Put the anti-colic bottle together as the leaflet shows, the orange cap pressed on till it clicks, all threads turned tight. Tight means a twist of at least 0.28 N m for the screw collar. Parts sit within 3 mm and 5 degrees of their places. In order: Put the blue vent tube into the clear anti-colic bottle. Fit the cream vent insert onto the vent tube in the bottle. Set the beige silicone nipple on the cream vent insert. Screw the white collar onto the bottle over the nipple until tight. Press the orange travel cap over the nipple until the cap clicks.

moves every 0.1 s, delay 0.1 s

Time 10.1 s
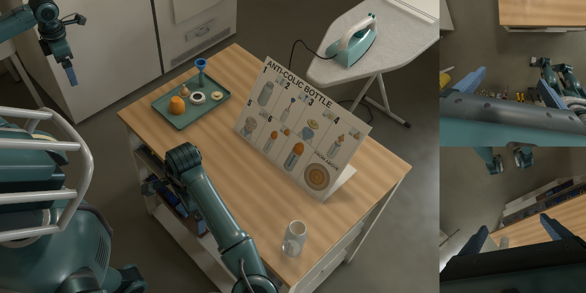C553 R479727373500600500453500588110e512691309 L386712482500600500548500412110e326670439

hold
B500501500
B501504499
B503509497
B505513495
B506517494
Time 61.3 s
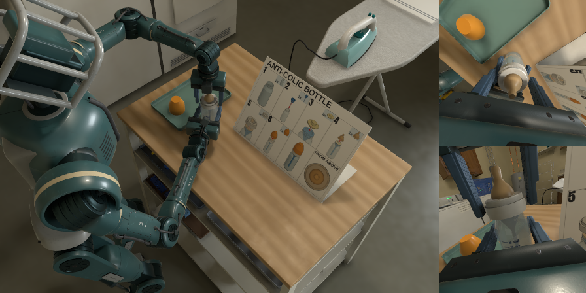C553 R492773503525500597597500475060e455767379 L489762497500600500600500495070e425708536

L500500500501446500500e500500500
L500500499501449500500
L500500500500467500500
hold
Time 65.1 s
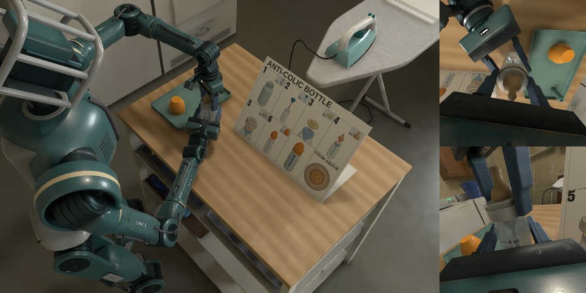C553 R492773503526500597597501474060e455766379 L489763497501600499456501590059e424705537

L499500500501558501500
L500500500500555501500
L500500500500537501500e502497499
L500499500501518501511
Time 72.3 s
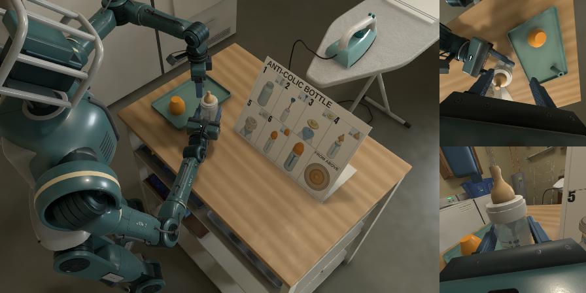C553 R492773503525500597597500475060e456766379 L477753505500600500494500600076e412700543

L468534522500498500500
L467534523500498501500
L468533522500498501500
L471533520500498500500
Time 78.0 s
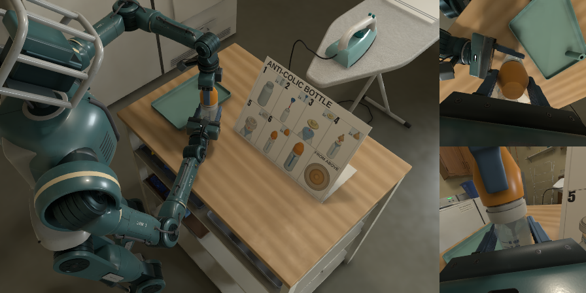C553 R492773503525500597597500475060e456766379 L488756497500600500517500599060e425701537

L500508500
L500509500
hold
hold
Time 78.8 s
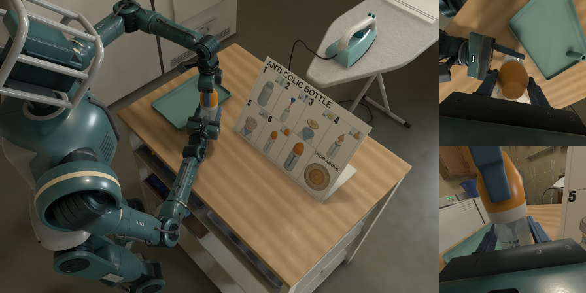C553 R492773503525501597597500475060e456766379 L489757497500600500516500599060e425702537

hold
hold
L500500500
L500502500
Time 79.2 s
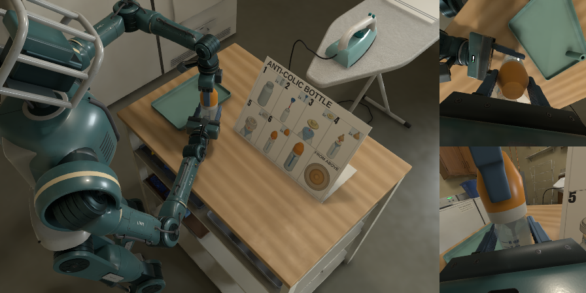C553 R492772503525500597597500475060e456766379 L489756497500600500516500599060e425701537

L500502500
R500500500501500500528 L500502500500501500524
R500500500
hold
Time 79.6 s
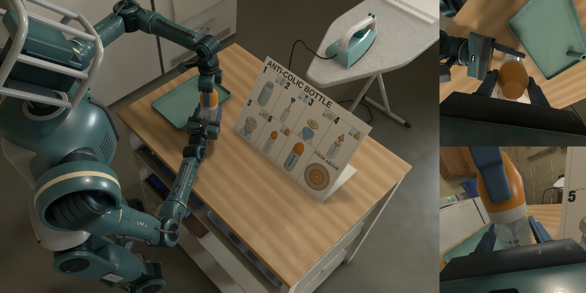C553 R492773503525500597597500475075e456766379 L489757497500600500517500598069e425702537

hold
hold
hold
R499500497 L500497500
R496500485 L500485500
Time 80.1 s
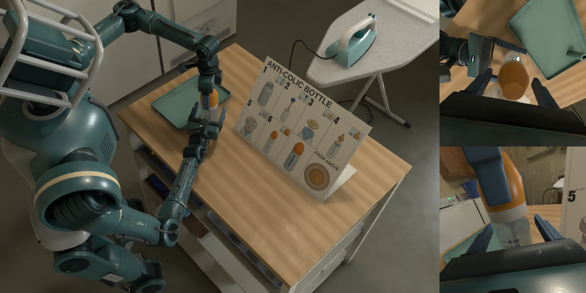C553 R492773503525500597597500475088e455767379 L489757497500600500517500598084e425702537

R494500472 L500471500
R492500464 L500463499
R492500463 L499463498
R492498464 L496467495
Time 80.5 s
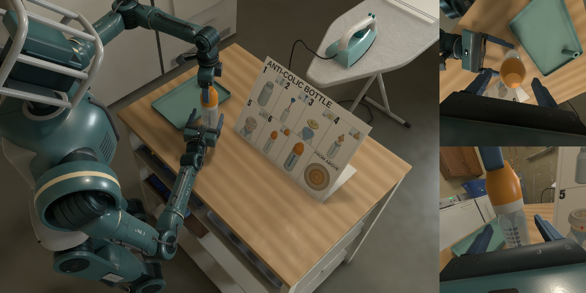C553 R489773493525500597597500475088e454769368 L489747497500600500517500598084e425698537

R492495465 L490471490e497485501
R492485464 L481477482e495486502
R492477466 L472483476
R495481479 L467487471499499501500
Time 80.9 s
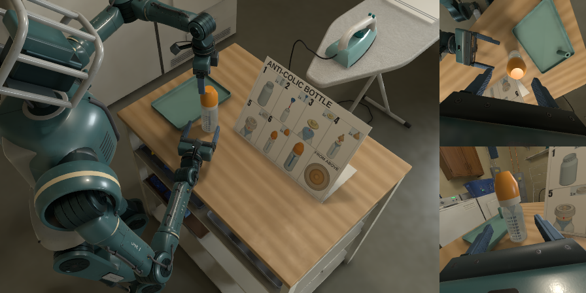C553 R485769476525500597597500475088e452768349 L482734492500600501518499598084e423691537

L466488469
L465489468
L467490470
R500500500 L478493480
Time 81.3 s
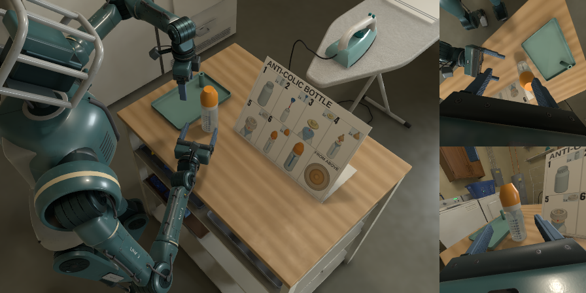C553 R484765473525500597597500475088e452768347 L468729480500600500517500599084e423689538

hold
hold
hold
hold
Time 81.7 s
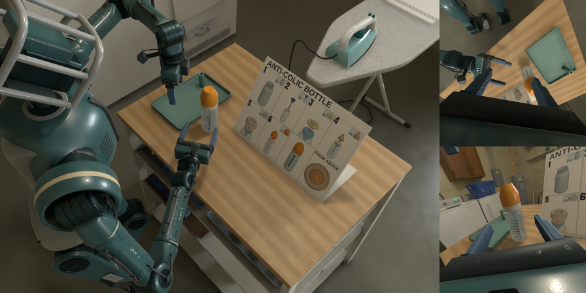C553 R484765473525500597597500475088e452768347 L464728476500600500517500599084e423689537

hold
hold
hold
hold
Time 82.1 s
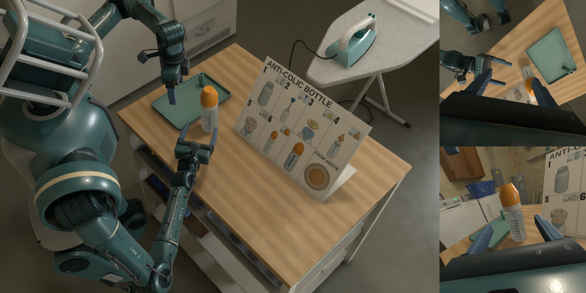C553 R484765472525500597597500475088e452768347 L464728476500600500517500599084e423689537

hold
hold
hold
hold
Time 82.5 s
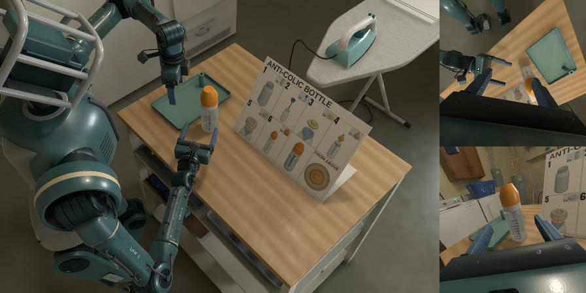C553 R484765472525500597597500475088e452768347 L464728476499600500517500599084e423689537

done
